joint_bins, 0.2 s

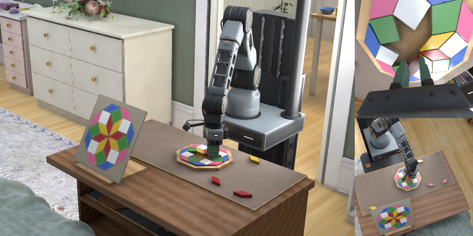R joints -20 26 120 1 33 64, 426 150 43, 1 0 -100, -71 -71 -1, 24. Torso joints 440. Camera 1816 1235 861, -69 -63 -36, -68 74 1

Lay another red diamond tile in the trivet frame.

128 128 128 128 128 129 106 128
